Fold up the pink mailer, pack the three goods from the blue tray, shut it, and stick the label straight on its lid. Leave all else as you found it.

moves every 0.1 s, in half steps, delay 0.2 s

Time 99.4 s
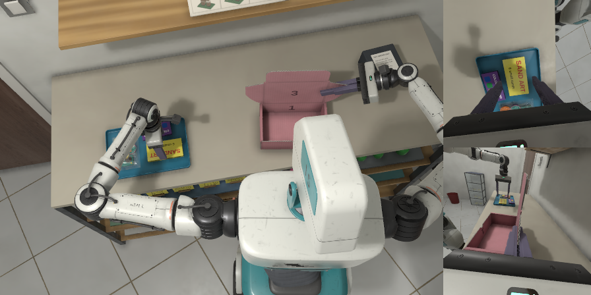C567 R564810429406534501501500600002e653783358 L426836393499600499515499401084e400761323

L498526500
L500522500
L500514500
hold
hold
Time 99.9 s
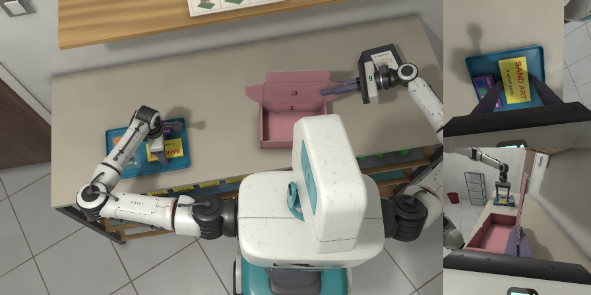C567 R564810429406534501501500600002e653783358 L426845392499600499515499401084e400762324

L500498500500500500497
hold
L500500500
L500500500500500500497
hold
L500500500500500500497
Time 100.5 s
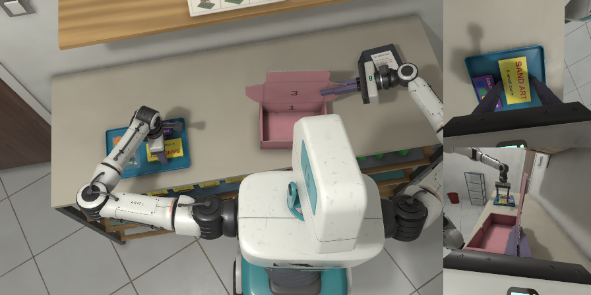C567 R564810429406534501501500600002e653783358 L426845392499600499515499401078e400762324

hold
L500500500500500500497
hold
L500500500500500500497
hold
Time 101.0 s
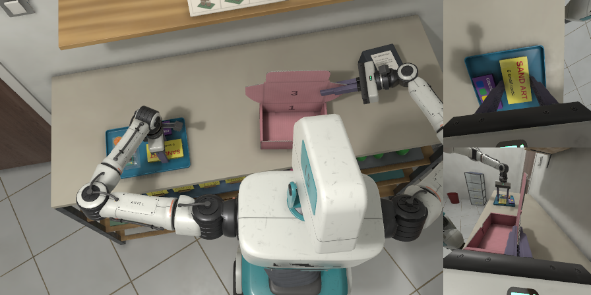C567 R564810429406534501501500600002e653783358 L426845392499600499515499401072e400762324

L500500500500500500497
hold
L500500500500500500497
L500498500
L500488500
L500474500
L502452500500500500497
L502440500
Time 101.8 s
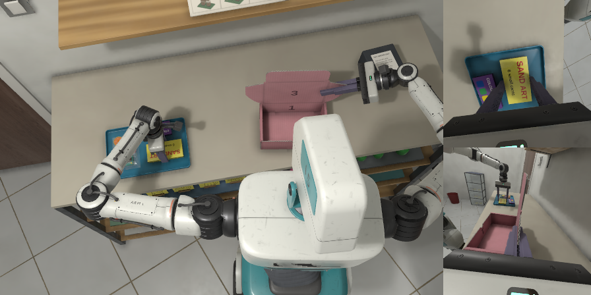C567 R564810429406534501501500600002e653783358 L426844392499600499515499401069e400762324

L500458500
hold
hold
L500500500
L506494501
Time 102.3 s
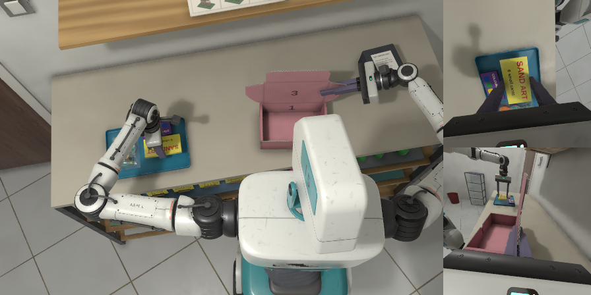C567 R564810429406534501501500600002e653783358 L426834392499600499515499401068e400761323

L533468508500502500500
L566442517500504500500
L586444520500504500500
L596460522500506500500
L601478525500508500500e524506578
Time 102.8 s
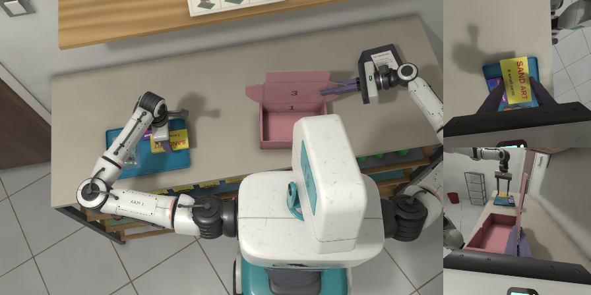C567 R564810429406534501501500600002e653783358 L436826395499600500513500401068e400761327

L607488526500508498500e531500583
L609494525500508498500e539506585
L609494525500508500500e548508589
L609496527500508500500
L607496526500508498500
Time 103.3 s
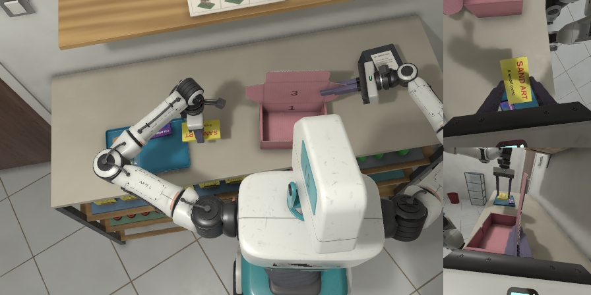C567 R564810429406534501501500600002e653783358 L465821401499600500506500400068e408763349

L608496522500506498500
L608496518500504498500
L611500515
L612502511500502500500
L611504507e588498553
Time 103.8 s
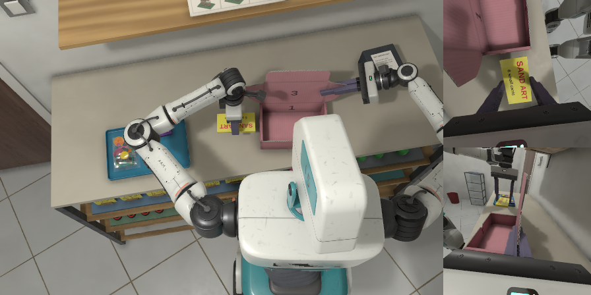C567 R564810429406534501501499600002e653783358 L495820407499600499500499400068e427765371

L611504507e589494545
L610504509
L611506507
L611510505
L601516503
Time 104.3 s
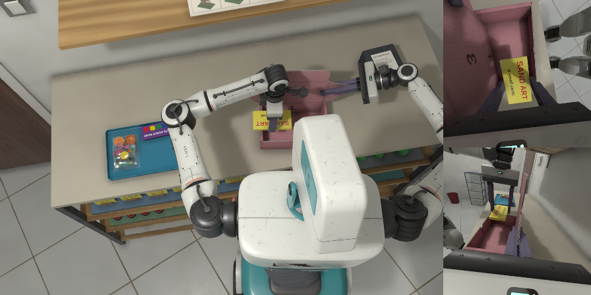C567 R564810429406534501501500600002e653782358 L525821409498600499499499400068e453764386

L563526500
L520536500
L498552502
L496566501e493528497
L498574500
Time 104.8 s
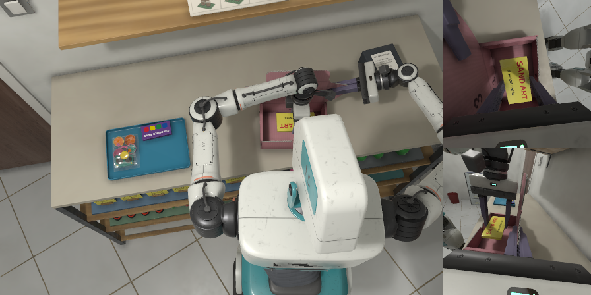C567 R564810429406534501501500600002e653782358 L543828409499600499500499400068e472767389

L500570500
L500552500
L500530498500500498512
L500512500
hold
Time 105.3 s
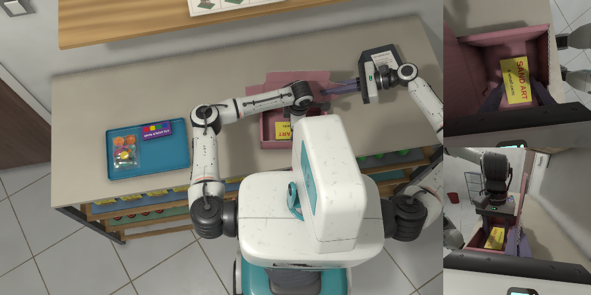C567 R564810429406534501501499600002e653783358 L543845409499600499499499400068e471775388

hold
hold
hold
hold
hold
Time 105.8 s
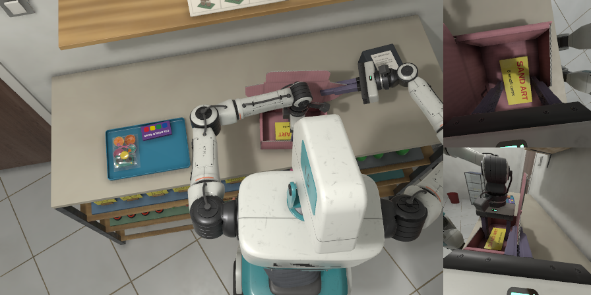C567 R564810429406534501501499600002e653783358 L543846409500600499500499400080e471776387

L500446500
L498396500
L482392499
L460414497e467452502
L427444496
L399470495
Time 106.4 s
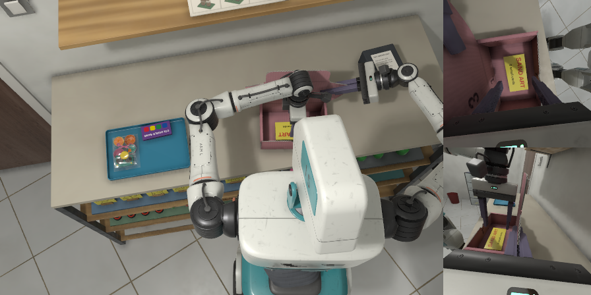C567 R564810429406534501501499600002e653783358 L540827409500600500500500400080e469769388

L383486494
L379488493
L379490492
L381492494500496502540e404490445
L389496497500484502540
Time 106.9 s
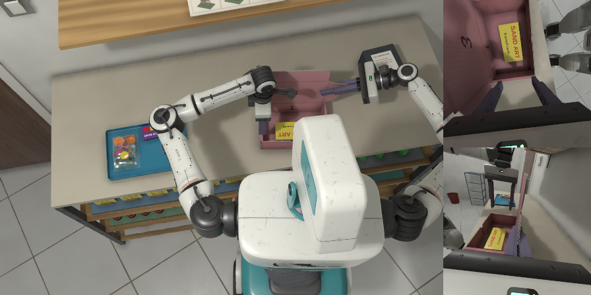C567 R564810429406534501501500600002e653783358 L511820408500600500500500400080e444765382

L400500500500472502540
L410506501498458502532
L418506505500450502500
L420508505500446502500
L422508506500446502500
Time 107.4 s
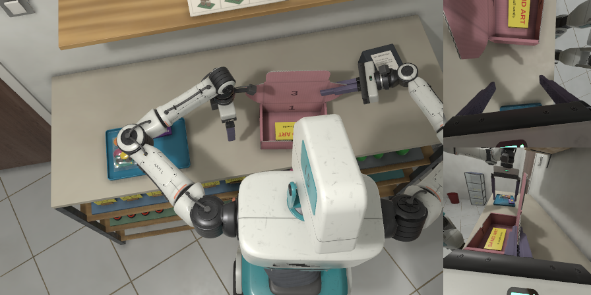C567 R564810429406534501501500600002e653783358 L483820408500600500525500403123e423764367

L420508505500446500500
L420508505500446500500
L420508505500446502500
L422508506500446502500
L422508506502446500500e477494459
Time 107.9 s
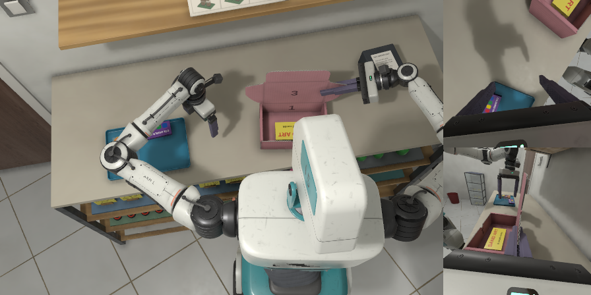C567 R564810429406534501501499600002e653783358 L461822409500600499570499428123e412764355

L420510505502448500500e480490464
L420510505500448502500
L422508506500446502500
L422506506500446500500
L420508503500446500500
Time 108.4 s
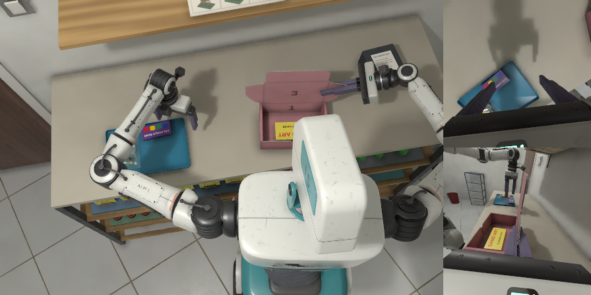C567 R564810429406534501501500600002e653783358 L439824411500600499596500472123e406763345

L420508503502446502500
L426510504502450502500
L455520504500470500500
L486528501
L500520502
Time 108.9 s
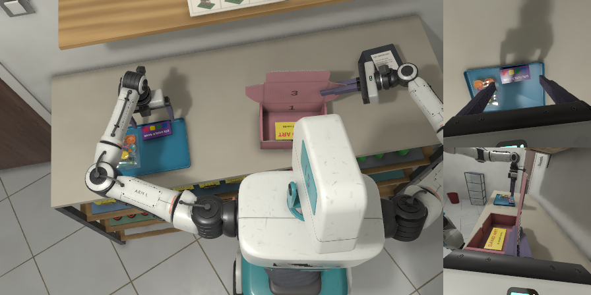C567 R564810429406534501501499600002e653783358 L418827412500600499598500521123e404763339

L502506500
hold
hold
L501538504
L503570507500504500500
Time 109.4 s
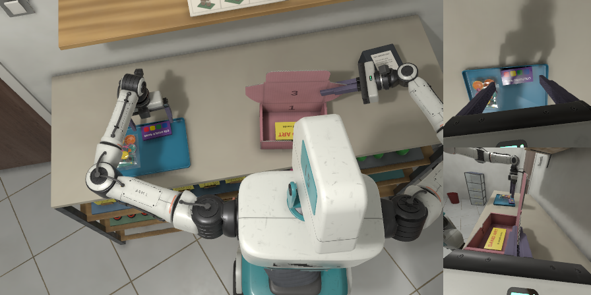C567 R564810429406534501501499600002e653783358 L418830412500600499598500522123e404764339

L501562504
L500536500
L502524500
L502522500
L500514500
